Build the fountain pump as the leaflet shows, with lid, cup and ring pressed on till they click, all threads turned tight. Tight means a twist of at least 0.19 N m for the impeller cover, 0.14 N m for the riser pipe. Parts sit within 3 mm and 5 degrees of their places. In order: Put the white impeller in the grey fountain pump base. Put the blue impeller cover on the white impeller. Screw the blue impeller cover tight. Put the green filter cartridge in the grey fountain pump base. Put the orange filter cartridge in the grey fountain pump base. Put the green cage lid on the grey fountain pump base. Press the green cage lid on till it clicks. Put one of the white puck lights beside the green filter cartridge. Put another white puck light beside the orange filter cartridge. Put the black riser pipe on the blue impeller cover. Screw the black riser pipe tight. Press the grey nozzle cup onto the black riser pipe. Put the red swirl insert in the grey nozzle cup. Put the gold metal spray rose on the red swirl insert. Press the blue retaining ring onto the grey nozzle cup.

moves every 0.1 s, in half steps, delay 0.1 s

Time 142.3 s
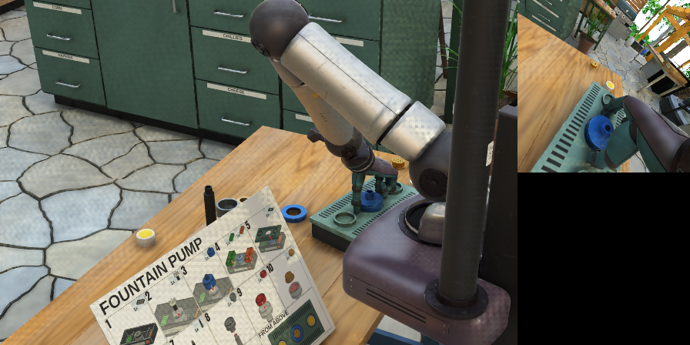C530 R551734626500600501570499572070t515502624i524587625m507587624r490540566l479539559e504611565

Rt501504501i500504500
Rt501505501
Rm499506502
Ri500505500m499507503
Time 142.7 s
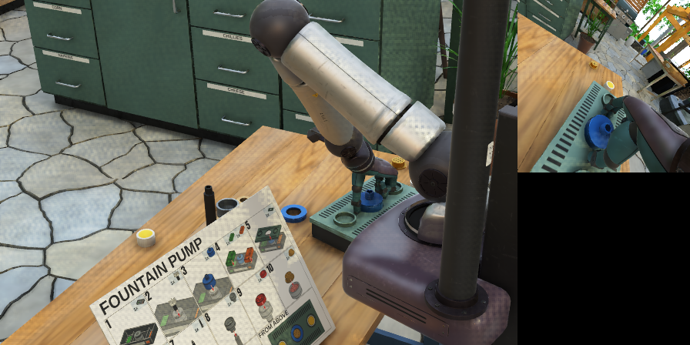C530 R551734626500600501570499572070t515503624i523588625m506588624r490540566l479539559e505610565

Rt501505501
hold
R499534498t501504501i501506500m500509503
R499516498i501507500m500510503
R499492498e516478500
R501456498t501503501i500501500m499511503e552436494
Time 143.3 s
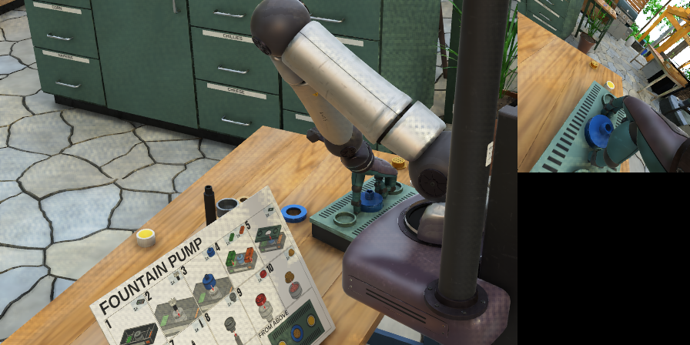C530 R551734626500600501569500572072t515504624i524593626m506589625r490540566l479539559e505610565

R502422501t500499500i500497500e585402486
R504412499t500497500i500496500m500498499
R505428497t499496499m501493498
R502458499m501493498
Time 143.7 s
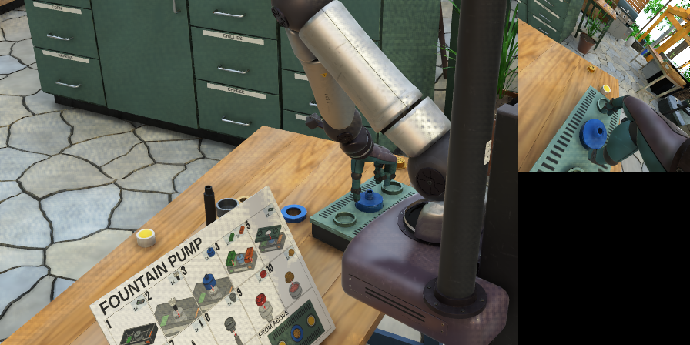C530 R551725626500600500569500572075t516505625i524592625m506598628r490540566l479539559e516597563

hold
hold
hold
hold
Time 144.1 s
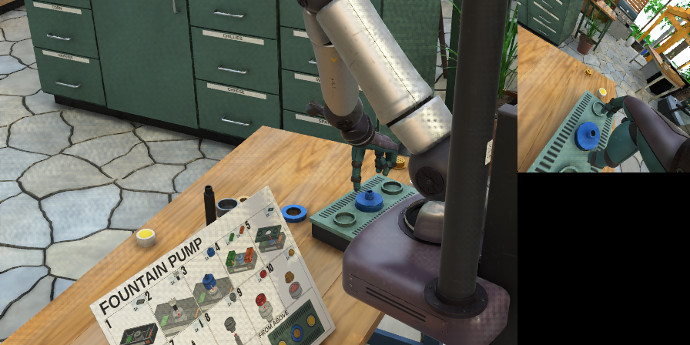C530 R551719626500600499569501572074t515503624i524591625m507591626r490540566l479539559e522591562

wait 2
R494484498500496500500t500506500i500495500m500495500
R482468497500490500500
R455448496500480500500i500495500m500495500
R431438493500472500500t500505500i500495500m500495500
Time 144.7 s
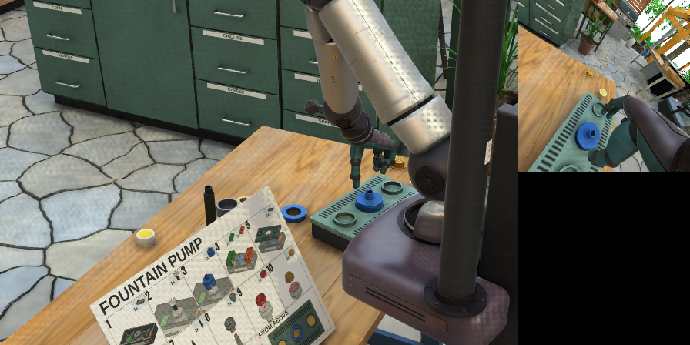C530 R550717626500600499568501574066t515507624i524587625m506588626r490540566l479539559e524589560

R405438492500466500500i499498500m500498499
R388444492500462500500t500510500i499496500m500495499r500500498l500500498e530468452
R378454491500462500500t500504500i500498500m500498500r500499500l501500500
R372464491500460500500t501510500i500494500m500494500r500500498l500500498
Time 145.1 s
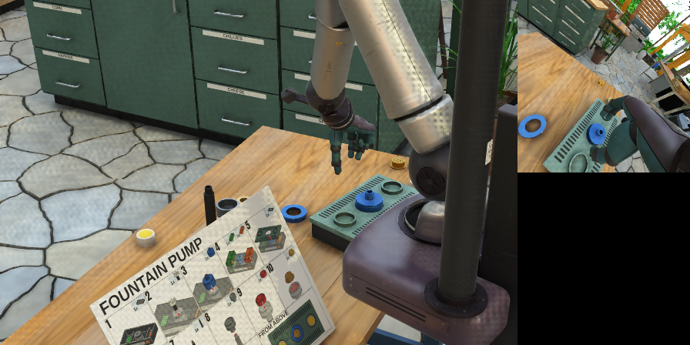C530 R535707624500600499554500584056t515512624i523583625m506583625r490541566l479539559e532582552

R370472491499460502500t500496500i501500500m500501500r500500501l500500501
R370478491499460502500i500501500
R368482490499462502500
R368488490502462501500
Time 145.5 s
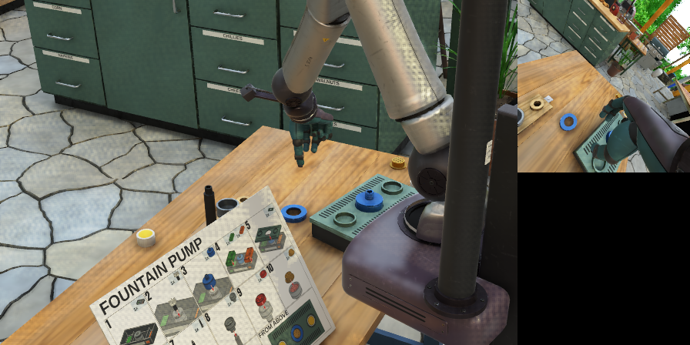C530 R513702623500600499532501595052t515514624i524581625m506582625r490540565l479539559e533580549

R368494490502460501500e468516502
R368498488500460500500e463520504
R368504490499460502500
R368508490499462502500
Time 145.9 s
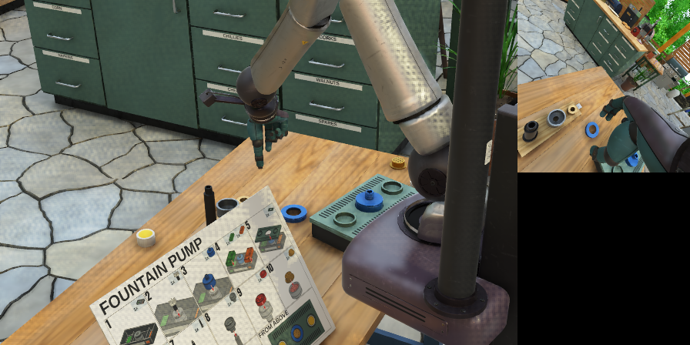C530 R490700621501600500510500600056t515512624i524582625m506583625r490540566l479539559e528582549

R370514491501462502500
R370520491501462502500
R372526491499460502500
R374532492500460500500
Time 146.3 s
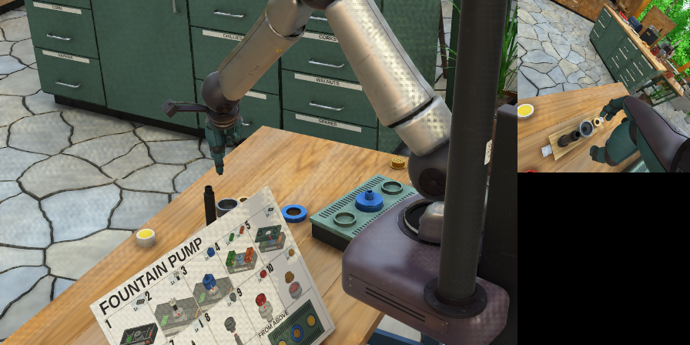C530 R467703619500600500487500599056t515512624i524582625m506583625r490540566l479539559e521588552

R377542493500460500500e447558533
R380552491501462502500
R386564491501462502500
R396576492499462502500
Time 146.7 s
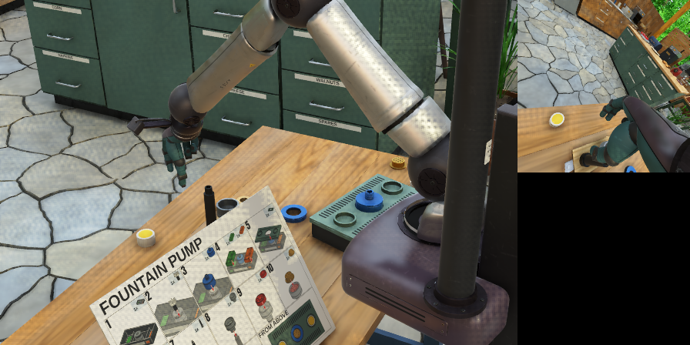C530 R446709617501600500464500593056t515512624i524582625m506583625r490540566l479539559e513597558

R417588493499464502500
R437594495499468502500
R461584497e458572515
R480566498501490502500
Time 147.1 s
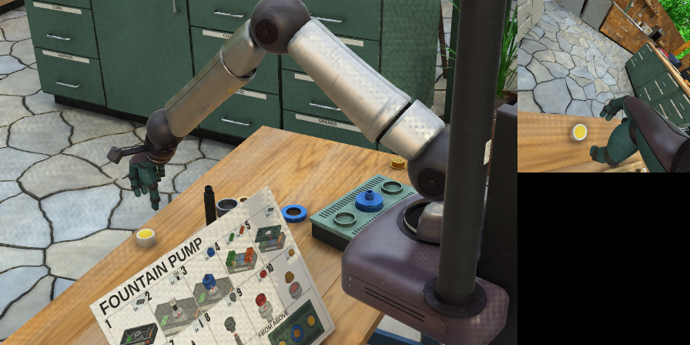C530 R430724616501600500445501584056t515512624i524582625m506583625r490540566l479539559e505611565

R494538500
hold
hold
hold
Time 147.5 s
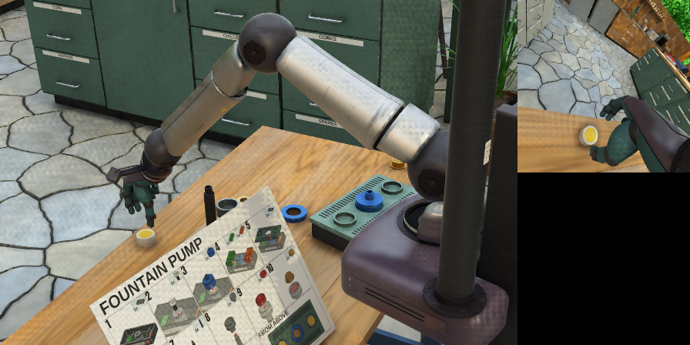C530 R427732616500600500442500581056t515512624i524582625m506583625r490540566l479539559e500617565

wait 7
R504498501
hold
hold
R504512501
R504530501
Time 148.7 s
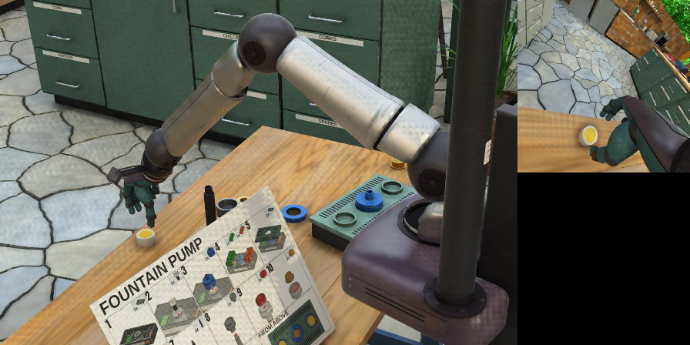C530 R427732616500600500442500581056t515512624i524582625m506583625r490540566l479539559e500618565

R504550499
R502558499
R502552499
R502540499
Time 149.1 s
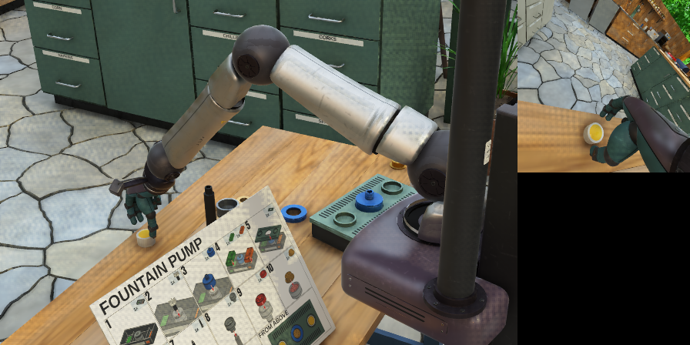C530 R427741616500600500442500581056t515512624i524582625m506583625r490540566l479539559e497622564

R502522499
hold
hold
hold
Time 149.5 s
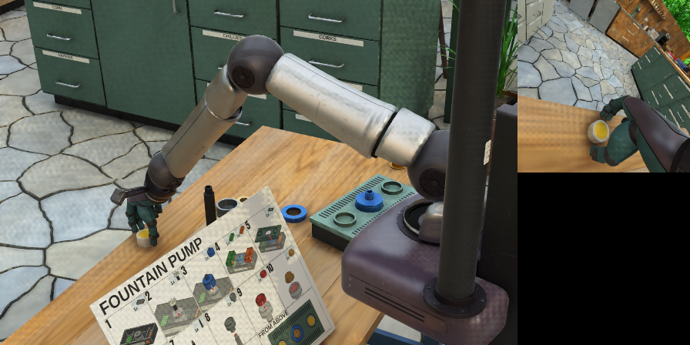C530 R427745616500600500442500581056t515512624i524582625m506583625r490540566l479539559e495626563

hold
Rt500506500i500495500m500495500
hold
Ri500495500
Rt500504500i500495500m500495500
Rt500504500i500495500
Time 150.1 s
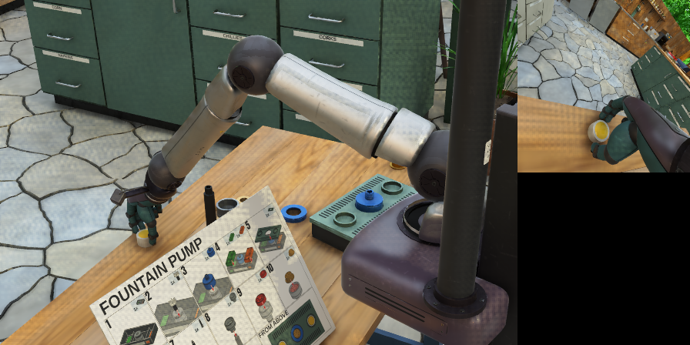C530 R427745616500600500442500581046t515517624i524577626m506578625r490540566l479539559e495626563

Ri500495500m500496500
Rt500504500i500495500m500496500
Rt500504500i500494500m500496500
Rt500499500i500499500m500496500
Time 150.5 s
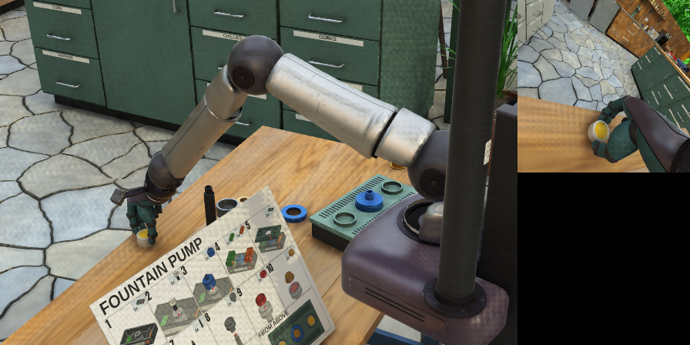C530 R427745616500600500442500581037t515520624i524572626m506573625r490540566l479539559e495626563

Rm500496501
Rt500501499i500498499m500501500
Rt501516497i499491498m500496498r500500499l500500499
Rt502528493i498486497m499490496r500500497l501500497
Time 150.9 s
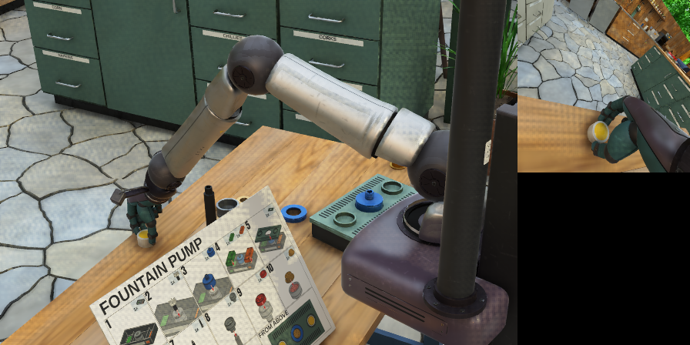C530 R427745616500600500442500581036t515519624i524570626m506570626r490540566l479539559e495626563

Rt503532491i498484496m499486495
R502488501i498483495r500500497
R502468501t504531490i498482495m500486495r500500497l501501497e512480508
R504450501m500485495e520466510
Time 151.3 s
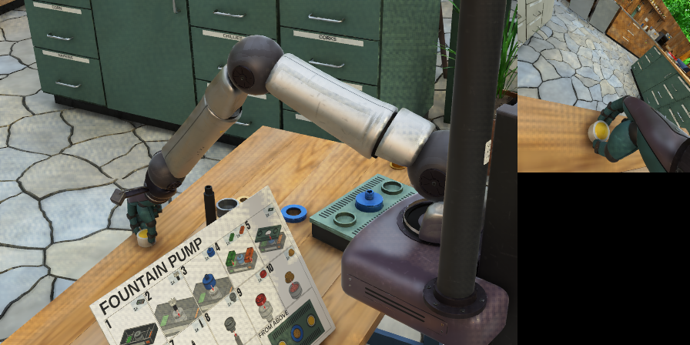C530 R427744616500600500442500581032t514523624i524569626m506570625r490540563l479539557e495626563

R504442501t504532489i497482495r500500497e524462511
R502450501i497481494r500501497l500500498e522468510
Rt504533488m500485494l500500498e514482508
R502486499t504534488r500501497l500500498
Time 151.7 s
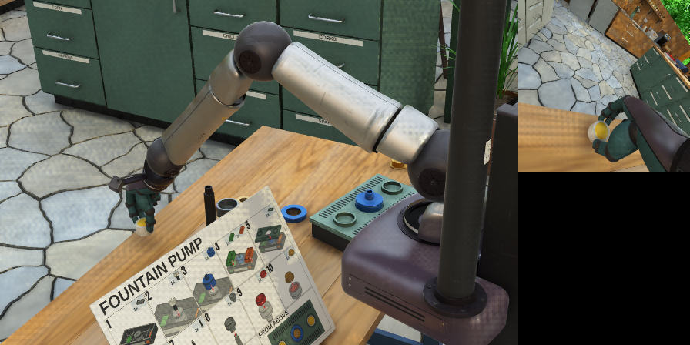C530 R427736616500600500442499581032t514523624i524569626m506569625r490540559l479540554e498620565

Ri498480494m499484494l500501498
hold
Rt504534487r499501499
Rr499498504l501499505
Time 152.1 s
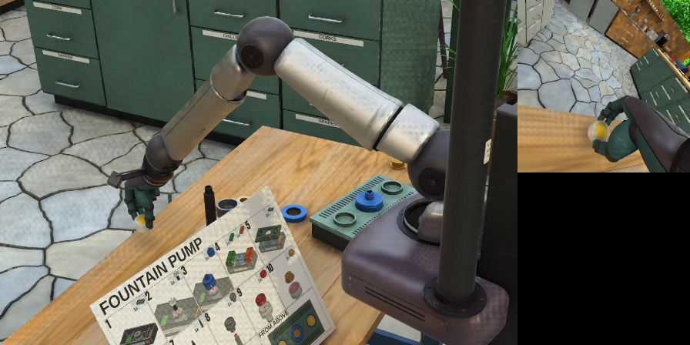C530 R427735616500600500442500581031t514523624i524569626m505569625r490541557l479541551e499619565

hold
hold
Rr500497503l502498503
hold
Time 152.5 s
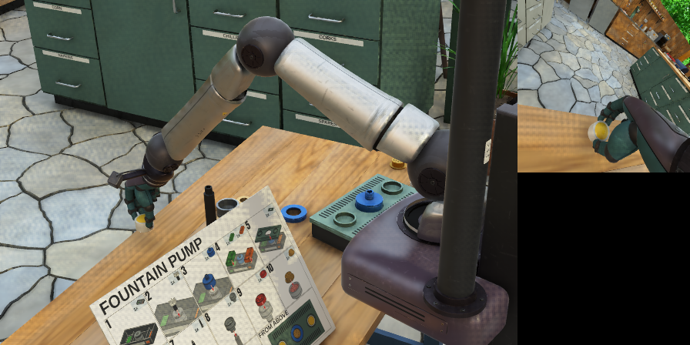C530 R427735616500600500442500581031t514523624i524569626m505569625r490539561l479539556e499619565

Rr501497502l502498502
Rr501497502l502498503
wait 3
R507486490500494500500
R513470477500488500500
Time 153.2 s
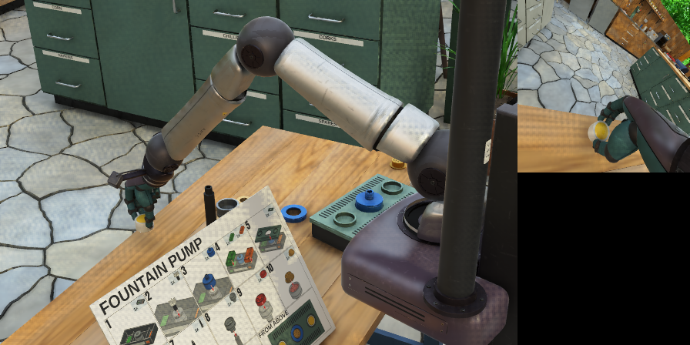C530 R427735616500600500442500581031t514523624i524569626m505569625r491535565l481535560e499619565

R530448459500478500500
R551432444500472500500e542418470
R577428439500466500500e553404459
R600432441498462501500e555406451
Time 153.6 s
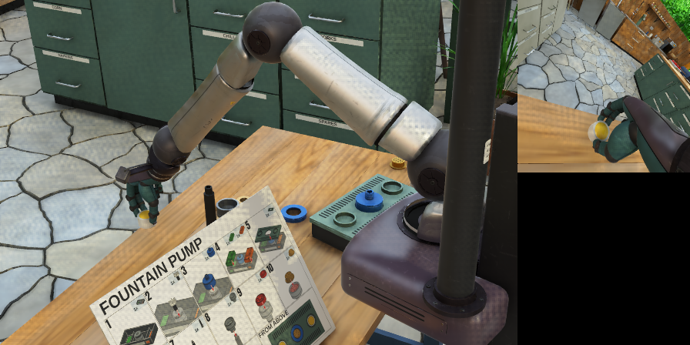C530 R431728610500600501434500575031t514523624i524569626m505569625r491535565l481535560e503610562

R618444450498460501500e552416446
R630456459498460499500e549428449
R638468468498460499500e551442466
R642476475498460499500e555450488
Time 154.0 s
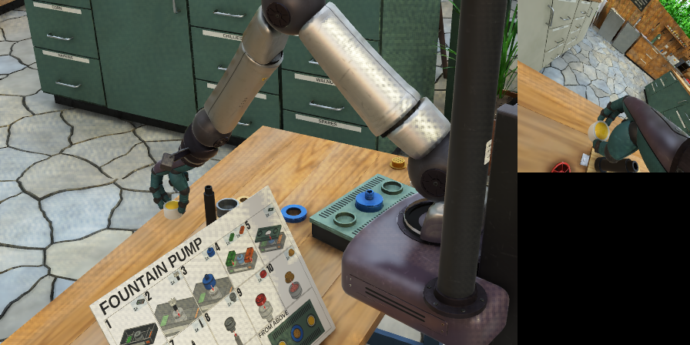C530 R449717602499600500419499558031t514523624i524569626m505569625r491535565l481535560e511595552

R644482482498460499500e558460508
R644488488500460500500e557466520
R643492492500460500500e555476528
R644498497498458501500
